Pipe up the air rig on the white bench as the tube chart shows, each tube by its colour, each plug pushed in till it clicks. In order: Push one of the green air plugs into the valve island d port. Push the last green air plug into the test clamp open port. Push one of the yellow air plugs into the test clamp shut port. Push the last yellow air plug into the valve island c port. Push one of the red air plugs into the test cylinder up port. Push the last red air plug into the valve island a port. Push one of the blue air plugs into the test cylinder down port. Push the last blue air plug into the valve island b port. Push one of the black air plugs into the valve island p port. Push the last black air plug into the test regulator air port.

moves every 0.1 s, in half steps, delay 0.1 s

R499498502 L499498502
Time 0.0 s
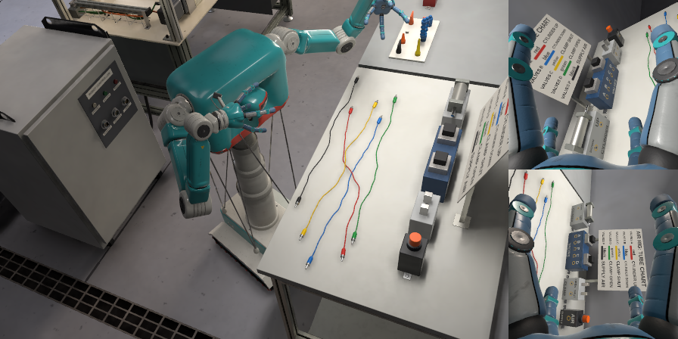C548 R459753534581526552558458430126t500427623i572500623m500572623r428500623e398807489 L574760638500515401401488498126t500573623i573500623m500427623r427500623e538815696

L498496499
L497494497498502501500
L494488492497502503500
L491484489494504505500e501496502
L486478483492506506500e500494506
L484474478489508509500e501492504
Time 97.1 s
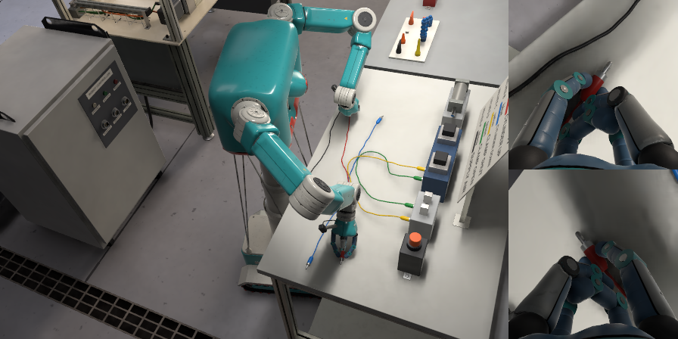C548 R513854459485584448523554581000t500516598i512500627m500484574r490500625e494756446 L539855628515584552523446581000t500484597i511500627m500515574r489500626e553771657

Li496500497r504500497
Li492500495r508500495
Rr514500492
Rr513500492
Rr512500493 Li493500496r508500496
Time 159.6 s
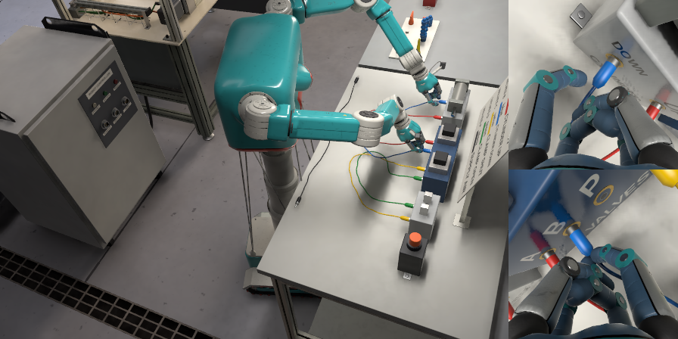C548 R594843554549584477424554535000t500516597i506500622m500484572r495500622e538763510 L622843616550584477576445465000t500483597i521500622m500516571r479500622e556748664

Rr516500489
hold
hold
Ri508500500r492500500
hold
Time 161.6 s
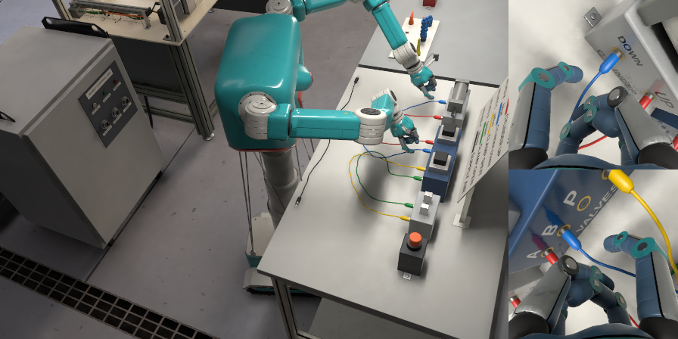C548 R582835551545584470430554547000t500516597i523500623m500484571r477500623e539757505 L614835622552584486581446478000t500483597i523500623m500516571r477500623e553742675

R410492479500538500500 L440492540498464499500
R410492479500536500500 L439492542500464500500
R412492481500536500500 L438490544500464500500
R412492481500538500500e496514493 L438492544500464500500
R410494479499538502500e501494502 L439494542500464500500
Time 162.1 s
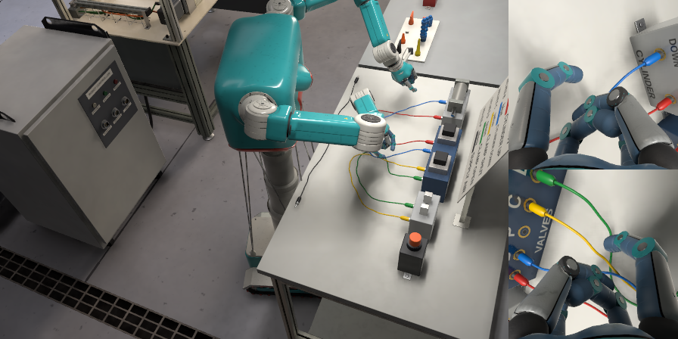C548 R558833545533584457451554568000t500516597i523500623m500484571r477500623e538761502 L598833634555584504584445506000t500484597i523500623m500516571r477500623e548742686

R412496479499538502500e507470511 L439494542500464500500
R412496479500538500500e509462519 L438496544500464500500
R412496481500536500500e504484507 L440498545500464500500
R410496481500536500500e502492507 L439498542499464502500e491502516
R410500479499538502500e499504502 L439500542499464502500
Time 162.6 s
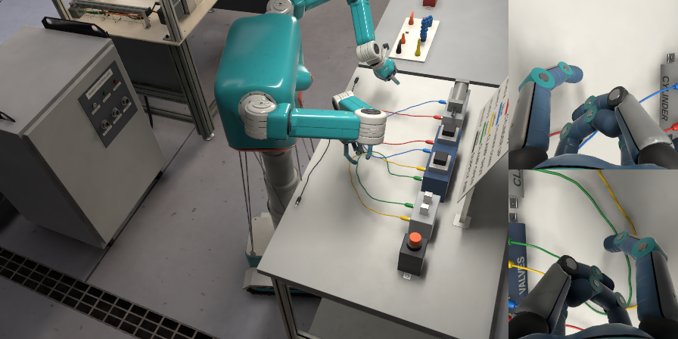C548 R533833540516584448476554581000t500516597i523500623m500484571r477500623e539756504 L582833646550584521577445534000t500483597i523500623m500516571r477500623e545744692

R410500479500538500500e497518491 L441500543500464500500
R410502479500538500500e497514495 L440502545500462500500
R410504479500538500500e500506500 L438502544500462500500
R412504479500538500500e495518494 L440506545502464501500
R412508481499538502500e490538484 L441512543502464501500
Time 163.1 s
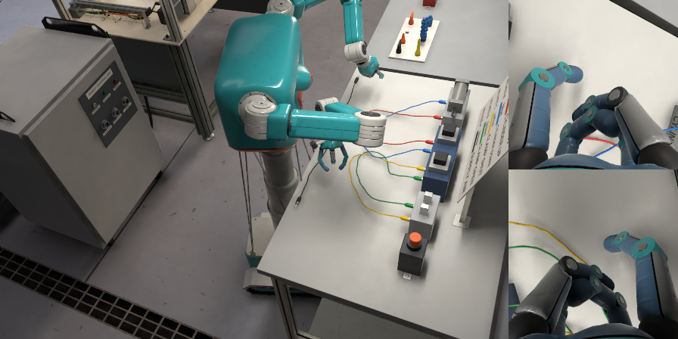C548 R509834534497584446506554584000t500516597i523500623m500484571r477500623e538759503 L565834658540584537561446558000t500484597i523500623m500516571r477500623e541746697

R412516479501536502500e486544483 L442516541500466500500
R416524481502534501500e483550480 L443522541499466502500
R427526484500530500500 L452526535499470502500
R440528486500526500500 L460528528500476500500
R457522489500518500500 L471522520500484500500
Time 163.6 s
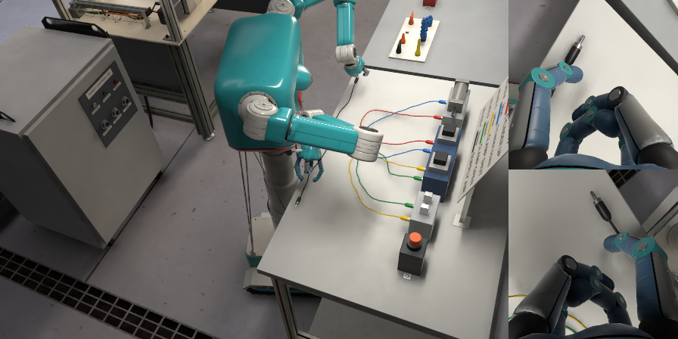C548 R487840529480584449531554578000t500516597i523500623m500484571r477500623e534772498 L550840669527584547541446573000t500483597i523500623m500516571r477500623e537752702

R473514494500512500500 L481514513500490500500
R486504498 L489504507500494500500
hold
hold
hold
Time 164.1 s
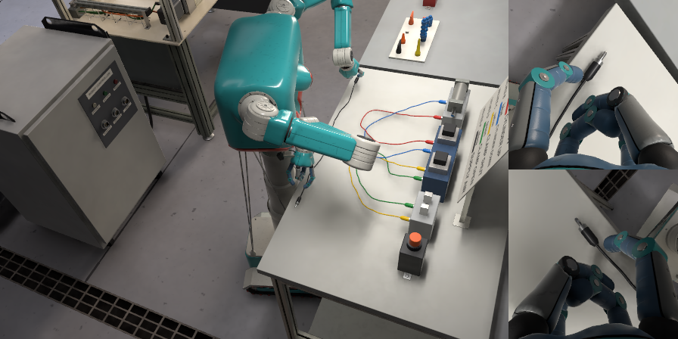C548 R482843528476584451537554575000t500516597i523500623m500484571r477500623e533775497 L547843671523584549536446576000t500484597i523500623m500516571r477500623e536754702

L500498500
hold
hold
R500498500
hold
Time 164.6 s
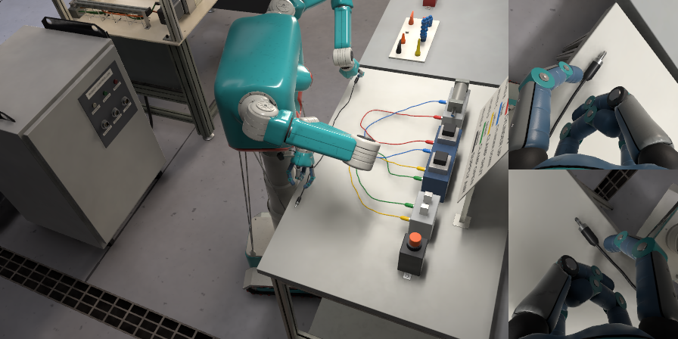C548 R482843528476584451536554576000t500516597i523500623m500484571r477500623e533775497 L547844671523584549536446576000t500483597i523500623m500516571r477500623e536754702

R500496500
hold
R499498498 L499498502
R495508490 L504508507
R492520479500498500500 L509522513500498500500
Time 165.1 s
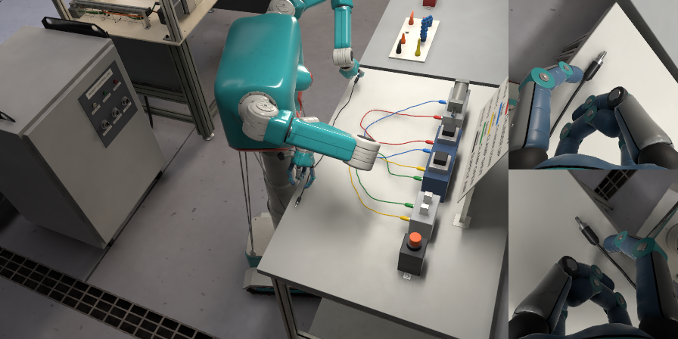C548 R482844527476584451536554576000t500516597i523500623m500484571r477500623e532775496 L547844672523584549536446576000t500484597i523500623m500516571r477500623e535754703

R490534470 L513534519500496500500
R490542465500498500500 L514542521
R491536474 L510536516
R493526488 L504526507
R497518495 L501516504
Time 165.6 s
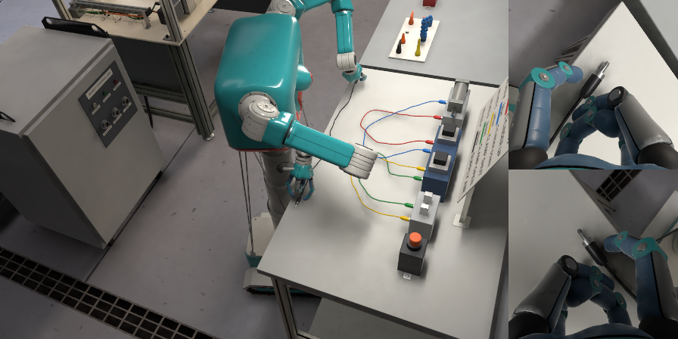C548 R480853520477584450535555576000t500516597i523500623m500484571r477500623e529780492 L550854676522584550534446577000t500483597i523500623m500516571r477500623e535759702

R499510498 L499510502
R498504499
Lr499500500
Ri502500501 Li500500501
Ri502500502r501500501
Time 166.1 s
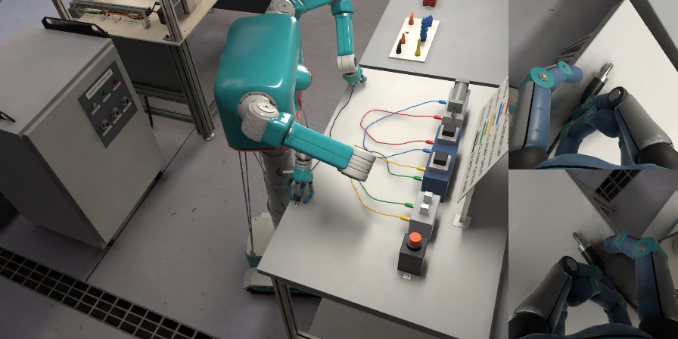C548 R480855520477584450535555576000t500516597i523500622m500484571r476500623e529780492 L550856677522584550534445576000t500484597i523500623m500516571r477500623e535760702

Ri503500502 Li500500502r498500501
R500498500i504500503 L500498500i501500502
R501494498501498498500r501500501 L500494500
Li501500500r501500500
R498496499500500500500i500500499r500500499 Li501500499
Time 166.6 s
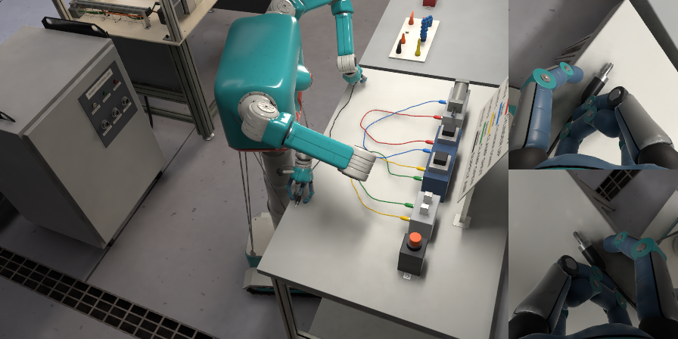C548 R480855519478584450535554576000t500516597i524500624m500484571r477500624e529780492 L550855677522584550535446576000t500483597i523500624m500516571r476500624e535760702

Ri499500497 Li501500498
Li501500499
Ri499500499r499500500 Li492500500r508500500
Ri500500501 Li492500501r508500501
Li492500501r508500501
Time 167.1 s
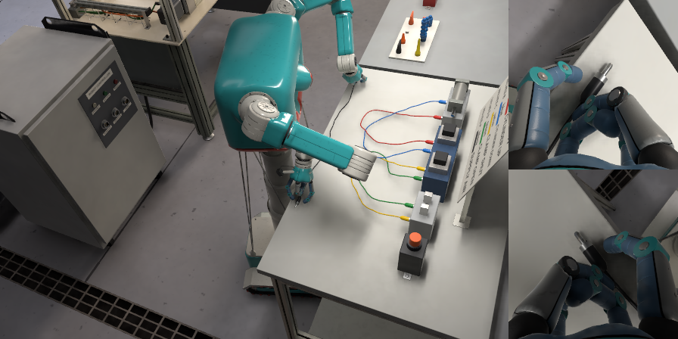C548 R480855519478584451535554576000t500516597i523500622m500484571r477500623e529780492 L550855677522584550534446577000t500484597i521500623m500516571r479500624e535760702

Li492500500r508500500
Li492500500r508500500
Li491500499r508500499
Lr509500499
Li490500498r510500498
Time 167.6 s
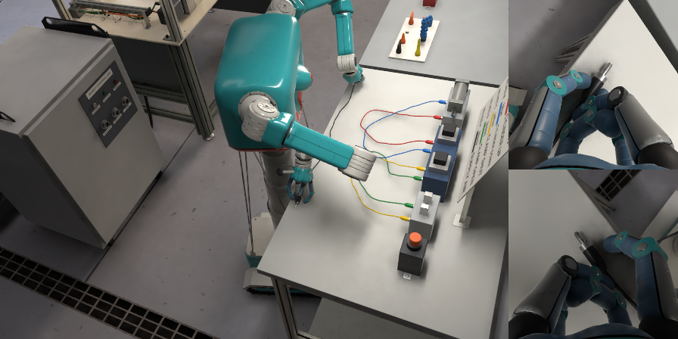C548 R480855519478584451535554576000t500516597i523500623m500484571r477500623e529780492 L550855676522584550534446577000t500483597i512500624m500516571r488500625e535760702

Li490500498r511500497
Li489500497
Li487500494
hold
Li487500494
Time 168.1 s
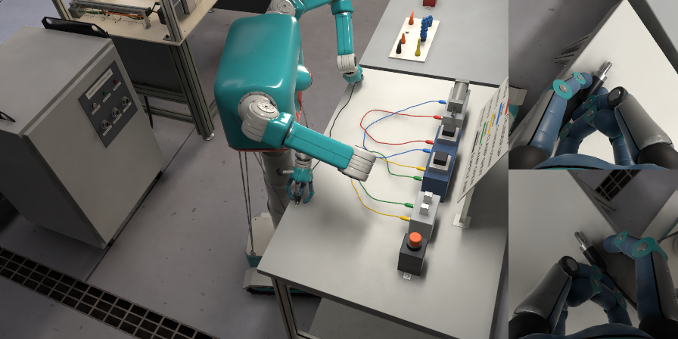C548 R480855519478584451535554576000t500516597i523500623m500484571r477500623e529780492 L550855676522584550534446577000t500484597i511500626m500516571r489500627e535759702

Ri491500500r508500500 L499500502
Ri492500501r508500501
Ri492500501r508500501
Ri492500500r508500500
Ri491500499r509500499
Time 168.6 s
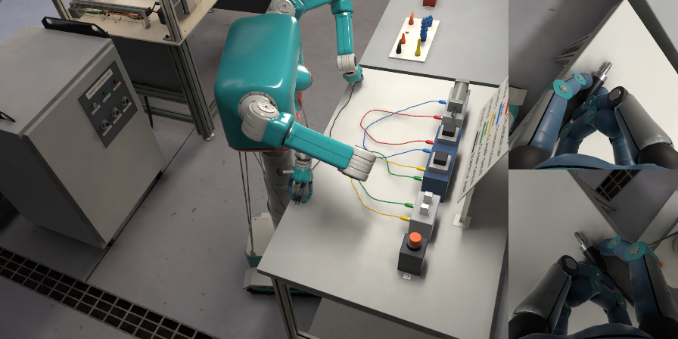C548 R480855519478584451535554576000t500516597i516500624m500484571r484500624e529780492 L550855676522584550534446577000t500483597i510500626m500516571r488500627e535759702

Ri492500499r508500499
Ri493500499r508500499
Ri489500497r511500497
Ri488500496r512500496
Ri485500493r512500495
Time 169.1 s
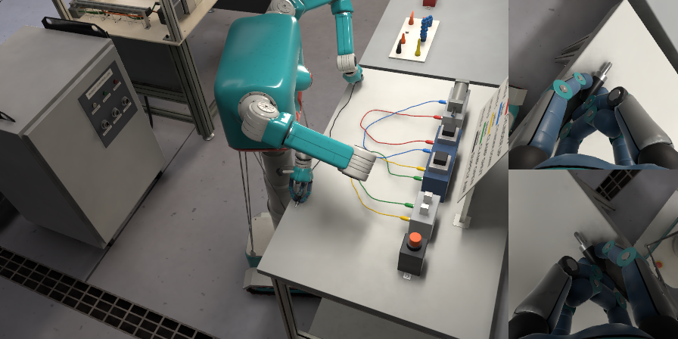C548 R480855520478584451535554576000t500516597i511500626m500484571r489500626e529780492 L550855676522584550534446577000t500484597i510500626m500516571r488500627e535759702

hold
hold
Ri486500493r513500494 Li491500495r507500496
Lr508500495
hold
Lr508500496
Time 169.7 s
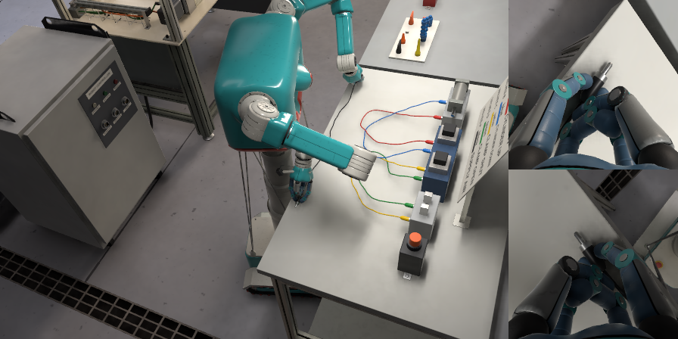C548 R480855520478584451535554576000t500516597i511500626m500484571r489500626e529780492 L550855676522584550534446577000t500484597i510500625m500516571r488500626e535759702

hold
Li492500495r508500496
hold
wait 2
Ri490500494r510500494
hold
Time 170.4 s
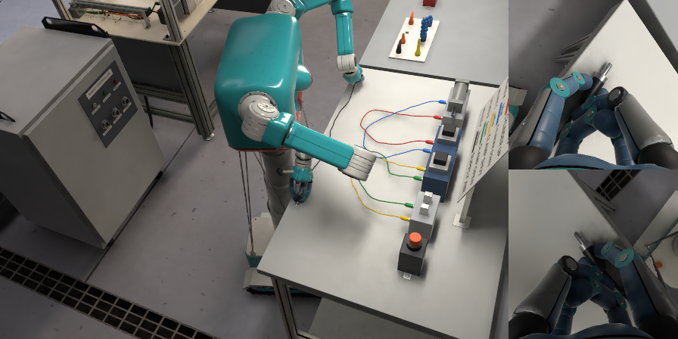C548 R480855520477584451535554576000t500516597i511500626m500483571r489500626e529780492 L550855677522584550534446577000t500483597i510500624m500516571r488500626e535760702

hold
hold
Rr509500495
hold
hold
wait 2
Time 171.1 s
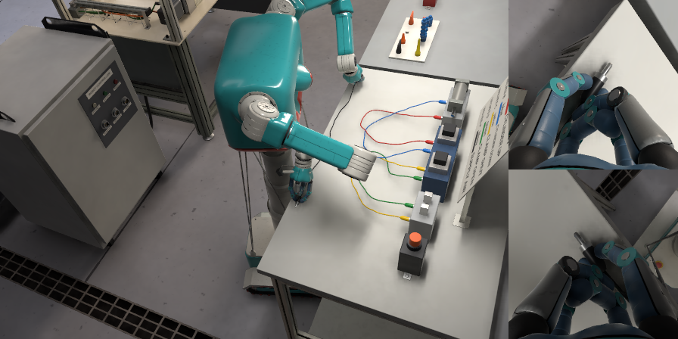C548 R480855519478584451535554576000t500517597i511500625m500484571r489500625e529780492 L550855677522584550534446577000t500484597i510500624m500516571r488500626e535760702

R498486499 L498484499
R502472499500498500500 L499468498
R516454496500494500500 L506452481500506500500
R530442492500486500500 L510440459500514500500e517470486
R548438485500478500500 L515436438501522498500e529468473
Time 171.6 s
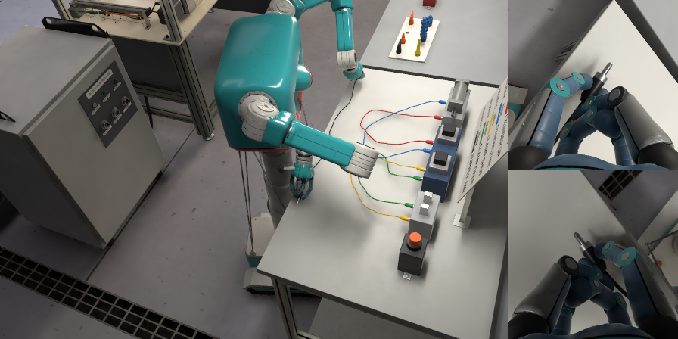C548 R483846519480584450531554578000t500516597i511500625m500484571r488500625e532773491 L552846672525584548538446575000t500483597i510500624m500516571r488500626e536754702

R563438479500472500500 L517438424502528499500
R569450471498470499500 L520450414502532501500
R569464465498468499500 L522466408500532500500
R567476458500466500500 L523478403500534500500
R565484453499466502500 L524486401500534500500
